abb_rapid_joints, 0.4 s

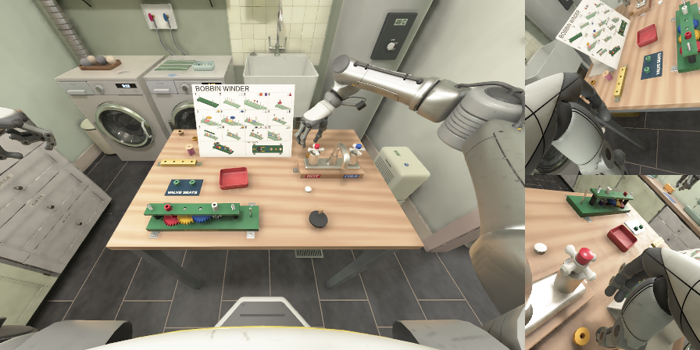R joints 81 50 -72 72 129 -79 -77, 686 -184 90, 0 2 -100, -37 93 2, 44, tips 14 21 134, 25 80 136, 7 81 135, -11 44 71. L joints 10 107 -8 87 139 -73 -61, 487 604 203, 0 0 -100, -58 82 0, 28, tips 15 -20 122, 17 -81 123, 7 -47 80, -11 -44 71. Torso joints 635. Base. Head 0 48. Camera 133 1 512, 67 0 -75, 0 -100 0
T_ROB_R: MoveAbsJ [81.2,50.2,-71.9,72.3,129.1,-79.2,-77.4], vmax, fine, tool0;
T_ROB_R: g_MoveTo 43.5;
T_ROB_R: Set_thumb [13.7,20.8,134.2];
T_ROB_R: Set_index [25.1,80.2,135.8];
T_ROB_R: Set_middle [7.1,80.8,135.3];
T_ROB_R: Set_ring [-10.6,43.6,70.8];
T_ROB_L: MoveAbsJ [9.8,107.3,-7.7,87.5,138.8,-72.7,-60.8], vmax, fine, tool0;
T_ROB_L: g_MoveTo 27.7;
T_ROB_L: Set_thumb [14.7,-20.1,122.3];
T_ROB_L: Set_index [16.6,-80.8,123.4];
T_ROB_L: Set_middle [6.7,-47.3,80.0];
T_ROB_L: Set_ring [-11.2,-43.7,71.3];
Set_torso [634.8];
Set_base [0.0,0.0,0.0];
Set_head [0.0,48.0];

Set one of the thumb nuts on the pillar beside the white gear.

T_ROB_R: MoveAbsJ [78.2,48.2,-73.3,67.8,127.5,-78.6,-82.2], vmax, fine, tool0;
T_ROB_R: g_MoveTo 43.6;
T_ROB_R: Set_thumb [14.0,20.8,134.2];
T_ROB_R: Set_middle [7.1,81.3,135.3];
T_ROB_R: Set_ring [-10.6,43.6,70.9];
T_ROB_L: MoveAbsJ [10.3,107.4,-7.5,87.1,138.9,-73.5,-60.5], vmax, fine, tool0;
T_ROB_L: g_MoveTo 28.0;
T_ROB_L: Set_thumb [14.8,-20.1,122.4];
T_ROB_L: Set_middle [6.7,-47.3,80.1];
T_ROB_L: Set_ring [-11.2,-43.7,71.4];
Set_torso [628.8];
Set_base [0.1,0.0,0.0];
Set_head [-0.1,48.0];
